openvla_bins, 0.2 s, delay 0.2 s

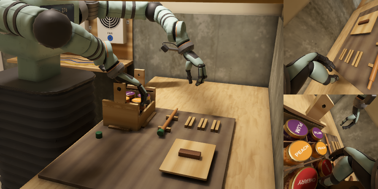R -34 31 1049, 2 99 15, 99 -4 13, 59, tips 12 3 104, 20 75 105, 5 75 105. L 198 -48 1130, 0 94 33, -76 -21 61, 18, tips 12 -23 105, 20 -54 106, 6 -54 105. Base. Camera 1272, 0 -94 -33

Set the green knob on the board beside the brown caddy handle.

129 94 115 133 129 129 183 128 128 128 128 128 128 128 128 128 128 128 128 128 128 128 58 128 128 128 128 128 128 128 128 128 128 128 128
